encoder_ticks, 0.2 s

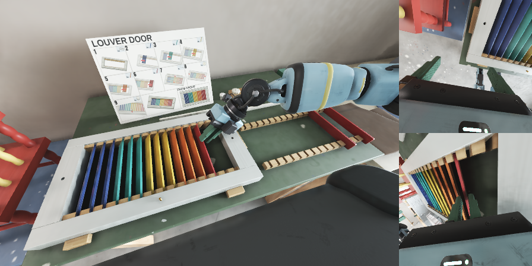R joints 130 53 -110 115 -63 43 47, 465 -118 890, 0 64 -77, 0 -77 -64, 16. L joints 148 79 -89 131 113 -107 55, 342 352 1028, 0 0 -100, 0 -100 0, 110. Torso joints 362. Base. Camera 204 -21 1258, 61 -18 -77, -28 -96 0
3529,2646,795,3355,1336,2542,2579,16,3726,2951,1034,3539,3330,829,2676,110,362,0,0,2048

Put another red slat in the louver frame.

3574,2710,794,3359,1370,2619,2539,16,3725,2951,1035,3539,3329,829,2676,110,363,0,0,2048
